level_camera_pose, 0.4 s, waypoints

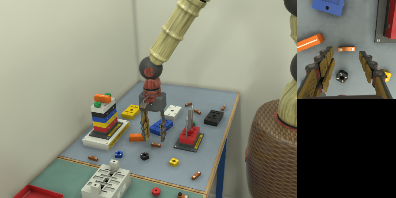R -8 647 972, 1 100 0, 93 -1 -36, 52. Camera 705, -2 45 89, 100 5 0
R498662493501600500593499464052

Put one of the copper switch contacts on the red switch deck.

R498667493500600500593500464052
